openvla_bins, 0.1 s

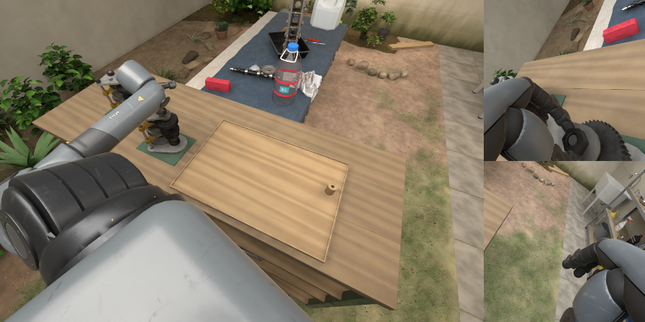R 576 241 306, 0 59 81, 68 -59 43, 96, tips 17 -13 122, 29 106 123, 6 107 125, -18 107 121. L -303 -190 772, 0 58 81, 34 77 -55, 10, tips 15 -27 123, 25 -64 125, 6 -44 73, -13 -40 65. Base. Head 43 54. Camera 720, 0 -59 -81

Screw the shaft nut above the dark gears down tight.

128 128 128 128 128 128 255 128 128 128 128 128 128 128 128 128 128 128 128 129 127 129 128 152 159 0 128 128 128 128 128 128 128 128 127 128 128 127 128 128 128 128 128
